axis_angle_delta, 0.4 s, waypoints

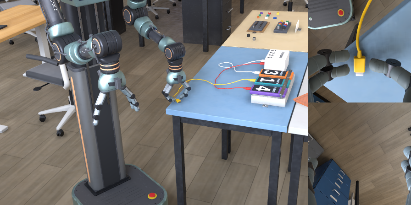R 544 -238 234, 0 0 -100, 0 100 0, 126, tips 0 -75 146, 12 74 147, -12 74 147. L 241 241 7, 0 0 -100, 23 97 0, 26, tips 0 22 129, 12 -21 130, -12 -21 130. Base. Camera 1574 -771 839, -74 49 -45, 58 81 -7

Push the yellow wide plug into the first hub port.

right position: 0.0 0.1 0.0; rotation: -0.90 0.39 -0.19 0.1; index: 0.0 0.0 0.0; middle: 0.0 0.0 0.0
left position: 0.0 0.0 -0.9; rotation: 0.34 -0.75 0.57 0.1; gripper: 2.5; thumb: 0.0 0.1 0.0; index: 0.0 0.1 0.0; middle: 0.0 0.1 0.0
base: 0.0 0.0 0.0
